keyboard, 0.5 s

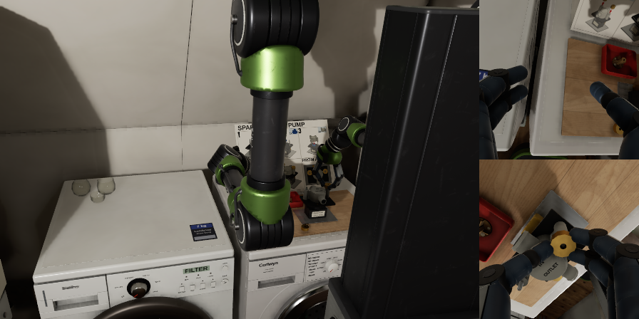R 340 641 1273, 5 100 -2, 86 -5 -51, 14, tips 0 -14 142, 12 19 145, -12 15 145. L 30 588 1155, -4 74 67, 94 -19 27, 67, tips 0 43 145, 12 -41 146, -12 -42 147. Base. Camera 772, 1 40 92, 100 -3 0

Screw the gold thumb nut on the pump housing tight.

R> f1 w2 e21 x13
